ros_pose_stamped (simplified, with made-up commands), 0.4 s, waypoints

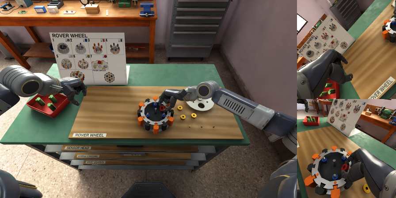R 497 -72 74, -24 40 -88, 85 52 0, 13, tips 16 27 123, 16 67 125, 6 43 72, -10 40 64, -21 39 57. L 474 295 174, 0 0 -100, -96 26 0, 23, tips 15 -20 125, 15 -73 126, 6 -44 74, -10 -40 66, -21 -39 60. Base. Head 0 52. Camera 109 1 639, 61 0 -79, 0 -100 0
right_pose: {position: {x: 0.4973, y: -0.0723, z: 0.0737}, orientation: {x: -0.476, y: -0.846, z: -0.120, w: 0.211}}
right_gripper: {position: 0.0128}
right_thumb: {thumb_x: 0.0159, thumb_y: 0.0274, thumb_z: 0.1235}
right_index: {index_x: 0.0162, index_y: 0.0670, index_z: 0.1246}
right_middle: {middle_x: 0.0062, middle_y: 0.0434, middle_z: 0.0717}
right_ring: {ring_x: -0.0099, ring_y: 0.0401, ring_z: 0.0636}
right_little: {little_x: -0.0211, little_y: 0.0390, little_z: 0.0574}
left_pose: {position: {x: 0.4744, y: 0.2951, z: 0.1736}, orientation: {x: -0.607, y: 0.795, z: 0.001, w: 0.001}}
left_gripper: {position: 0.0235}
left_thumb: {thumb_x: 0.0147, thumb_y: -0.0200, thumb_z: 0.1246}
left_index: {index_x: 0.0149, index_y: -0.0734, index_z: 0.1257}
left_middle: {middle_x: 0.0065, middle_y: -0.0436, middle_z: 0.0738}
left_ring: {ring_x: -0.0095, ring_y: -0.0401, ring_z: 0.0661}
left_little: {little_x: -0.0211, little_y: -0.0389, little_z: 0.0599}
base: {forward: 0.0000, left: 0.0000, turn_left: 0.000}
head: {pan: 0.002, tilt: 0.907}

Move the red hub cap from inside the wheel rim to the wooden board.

right_pose: {position: {x: 0.4982, y: -0.0738, z: 0.0723}, orientation: {x: -0.475, y: -0.846, z: -0.120, w: 0.211}}
right_gripper: {position: 0.0201}
right_thumb: {thumb_x: 0.0149, thumb_y: 0.0221, thumb_z: 0.1245}
right_index: {index_x: 0.0145, index_y: 0.0712, index_z: 0.1259}
right_middle: {middle_x: 0.0061, middle_y: 0.0434, middle_z: 0.0741}
right_ring: {ring_x: -0.0100, ring_y: 0.0402, ring_z: 0.0663}
right_little: {little_x: -0.0214, little_y: 0.0390, little_z: 0.0600}
left_pose: {position: {x: 0.4743, y: 0.2954, z: 0.1736}, orientation: {x: -0.607, y: 0.795, z: 0.001, w: 0.001}}
left_gripper: {position: 0.0232}
left_thumb: {thumb_x: 0.0149, thumb_y: -0.0201, thumb_z: 0.1246}
left_index: {index_x: 0.0145, index_y: -0.0732, index_z: 0.1258}
left_middle: {middle_x: 0.0064, middle_y: -0.0429, middle_z: 0.0737}
left_ring: {ring_x: -0.0096, ring_y: -0.0401, ring_z: 0.0657}
left_little: {little_x: -0.0206, little_y: -0.0389, little_z: 0.0600}
head: {pan: 0.003, tilt: 0.907}
